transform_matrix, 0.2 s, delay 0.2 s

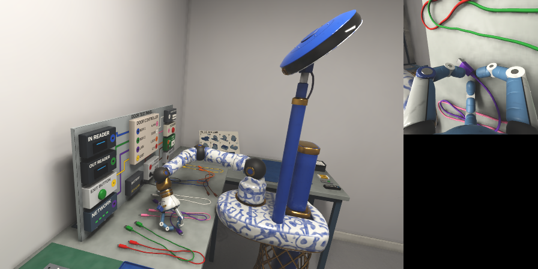R 377 258 13, -46 28 -84, 70 -46 -54, 23, tips 0 -19 132, 17 10 132, -17 10 132. Base. Camera 137 1055 663, 19 -95 -24, -97 -22 8
matrix: 0.542 0.704 -0.459 0.377 0.840 -0.462 0.284 0.258 -0.012 -0.540 -0.842 0.013; gripper: 0.023; thumb: 0.000 -0.019 0.132; index: 0.017 0.010 0.132; middle: -0.017 0.010 0.132
base: 0.000 0.000 0.000

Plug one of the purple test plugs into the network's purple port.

matrix: 0.536 0.713 -0.453 0.377 0.844 -0.455 0.283 0.257 -0.005 -0.534 -0.845 0.011; thumb: 0.000 -0.019 0.133; middle: -0.017 0.010 0.133
